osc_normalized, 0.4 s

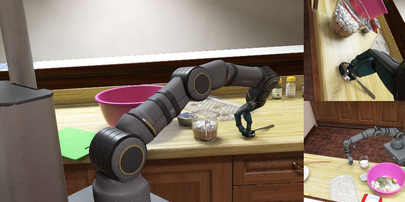R 620 -6 17, 8 -15 -99, 18 98 -13, 0, tips 12 33 104, 20 46 105, 5 46 105. Camera -325 -519 414, 67 70 -25, 71 -70 -6

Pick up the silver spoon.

[0.001, 0.010, 0.005, -0.174, 0.032, -0.016, 1.00, 0.000, 0.000, 0.000, 0.000, 0.000, 0.000, 0.000, 0.000, 0.000]
